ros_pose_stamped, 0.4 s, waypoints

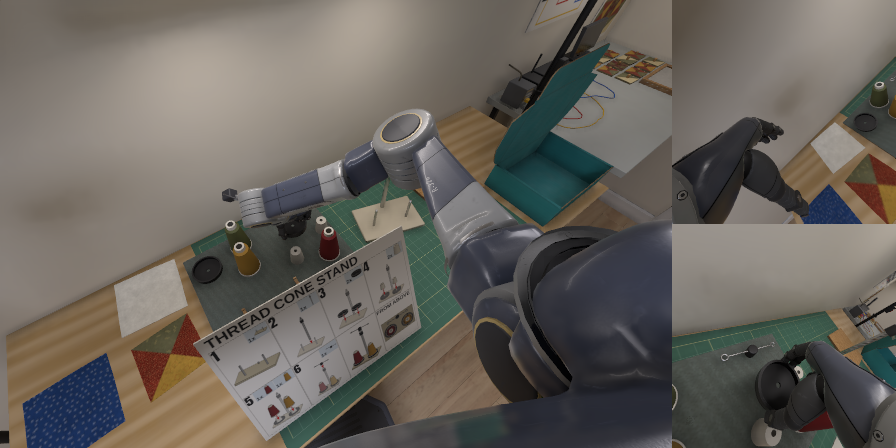R 570 -96 96, 0 0 -100, 69 -73 0, 72, tips 15 4 124, 24 91 125, 6 91 125, -10 41 57, -21 40 52. L 443 381 370, 0 0 -100, -100 0 0, 96, tips 15 12 123, 21 -106 124, 4 -106 125, -13 -107 122, -28 -104 102. Base. Head -23 54. Camera 102 -26 737, 54 -23 -81, -39 -92 0
right_pose: {position: {x: 0.5699, y: -0.0956, z: 0.0960}, orientation: {x: 0.929, y: 0.369, z: 0.002, w: 0.002}}
right_gripper: {position: 0.0720}
right_thumb: {thumb_x: 0.0152, thumb_y: 0.0042, thumb_z: 0.1242}
right_index: {index_x: 0.0237, index_y: 0.0914, index_z: 0.1253}
right_middle: {middle_x: 0.0060, middle_y: 0.0909, middle_z: 0.1250}
right_ring: {ring_x: -0.0097, ring_y: 0.0408, ring_z: 0.0575}
right_little: {little_x: -0.0213, little_y: 0.0403, little_z: 0.0523}
left_pose: {position: {x: 0.4434, y: 0.3808, z: 0.3700}, orientation: {x: 0.707, y: -0.707, z: 0.000, w: 0.002}}
left_gripper: {position: 0.0960}
left_thumb: {thumb_x: 0.0151, thumb_y: 0.0120, thumb_z: 0.1231}
left_index: {index_x: 0.0211, index_y: -0.1057, index_z: 0.1242}
left_middle: {middle_x: 0.0040, middle_y: -0.1062, middle_z: 0.1253}
left_ring: {ring_x: -0.0125, ring_y: -0.1069, ring_z: 0.1215}
left_little: {little_x: -0.0281, little_y: -0.1044, little_z: 0.1022}
base: {forward: 0.0000, left: 0.0000, turn_left: 0.000}
head: {pan: -0.399, tilt: 0.948}

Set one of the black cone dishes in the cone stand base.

right_pose: {position: {x: 0.5400, y: -0.1429, z: 0.1834}, orientation: {x: 0.943, y: 0.331, z: 0.002, w: 0.000}}
right_gripper: {position: 0.0571}
right_thumb: {thumb_x: 0.0160, thumb_y: 0.0232, thumb_z: 0.1232}
right_index: {index_x: 0.0230, index_y: 0.0814, index_z: 0.1253}
right_middle: {middle_x: 0.0061, middle_y: 0.0809, middle_z: 0.1242}
right_ring: {ring_x: -0.0105, ring_y: 0.0415, ring_z: 0.0569}
right_little: {little_x: -0.0215, little_y: 0.0418, little_z: 0.0509}
left_pose: {position: {x: 0.4433, y: 0.3808, z: 0.3701}, orientation: {x: 0.707, y: -0.707, z: -0.001, w: 0.002}}
base: {forward: 0.0000, left: 0.0003, turn_left: 0.000}
head: {pan: -0.396, tilt: 0.947}
